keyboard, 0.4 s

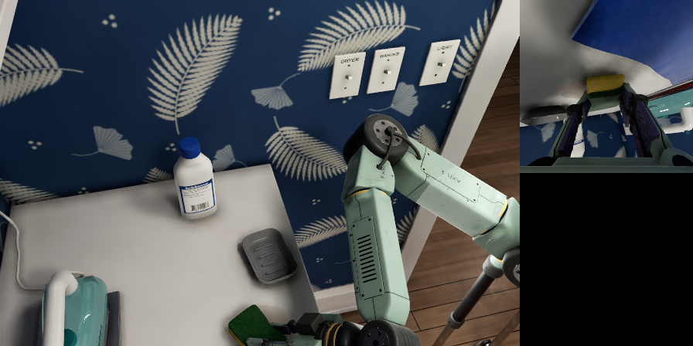R 16 818 351, -69 65 33, -58 -22 -78, 45. Camera 848, 0 73 68, 100 0 0

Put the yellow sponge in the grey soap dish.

> d24 w27 x1
